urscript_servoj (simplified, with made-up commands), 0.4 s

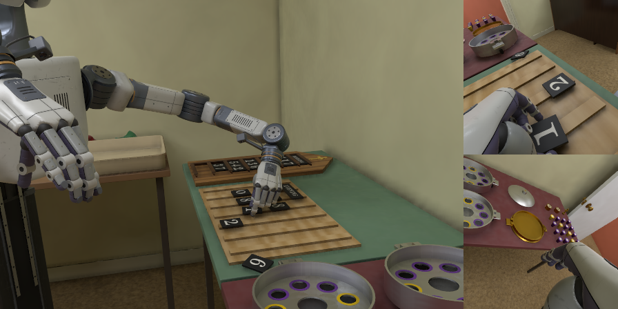R joints 63 66 -30 114 -111 96 -146, 516 -352 322, 0 0 -100, 100 0 0, 96, tips 15 -12 123, 21 106 124, 4 106 125, -13 107 122, -28 104 102. L joints 52 64 -67 77 121 -71 -59, 485 348 24, -31 -16 -94, -44 90 -1, 29, tips 15 -16 124, 15 -77 125, 6 -44 75, -10 -40 66, -21 -39 60. Torso joints 681. Base. Camera 959 -744 488, -43 87 -25, 90 43 -5
right: servoj([1.0967, 1.1506, -0.5314, 1.9876, -1.9346, 1.6820, -2.5432])
right: rq_move(0)
right: set_thumb([0.015, -0.012, 0.123])
right: set_index([0.021, 0.106, 0.124])
right: set_middle([0.004, 0.106, 0.125])
right: set_ring([-0.013, 0.107, 0.122])
right: set_little([-0.028, 0.104, 0.102])
left: servoj([0.9118, 1.1152, -1.1708, 1.3464, 2.1104, -1.2305, -1.0357])
left: rq_move(177)
left: set_thumb([0.015, -0.016, 0.124])
left: set_index([0.015, -0.077, 0.125])
left: set_middle([0.006, -0.044, 0.075])
left: set_ring([-0.010, -0.040, 0.066])
left: set_little([-0.021, -0.039, 0.060])
set_torso([0.681])
set_base([0.000, 0.000, 0.0000])

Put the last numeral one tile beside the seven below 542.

left: servoj([0.9158, 1.1218, -1.1684, 1.3563, 2.1096, -1.2330, -1.0276])
left: rq_move(223)
left: set_thumb([0.015, -0.023, 0.123])
left: set_index([0.015, -0.070, 0.124])
left: set_middle([0.006, -0.044, 0.072])
left: set_ring([-0.010, -0.040, 0.064])
left: set_little([-0.021, -0.039, 0.057])
set_base([0.000, 0.000, 0.0002])
